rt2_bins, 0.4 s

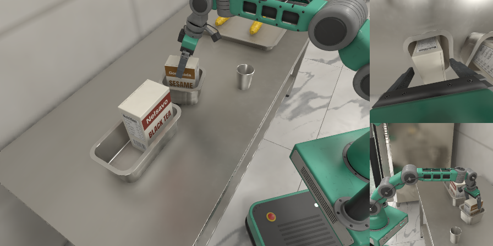R 574 461 159, 15 28 -95, -89 46 0, 110. Camera -198 594 733, 64 -10 -76, -22 -97 -6

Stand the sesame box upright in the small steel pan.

0 107 108 184 128 128 128 0
